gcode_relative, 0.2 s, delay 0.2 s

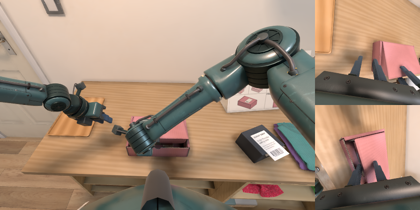R 429 36 113, 56 -2 -82, 82 -2 57, 34. L 483 206 143, 34 -33 -88, -18 -94 29, 30. Base. Head 0 45. Camera 111 0 597, 71 0 -70, 0 -100 0

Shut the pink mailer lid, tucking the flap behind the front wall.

T1 G91 G1 X-2.6 Y-0.1 Z1.1 A0.4 B5.4 C-0.4 S43.7
T2 G91 G1 X8.3 Y-1.3 Z3.7 A0.2 B6.4 C0.9 S30.1
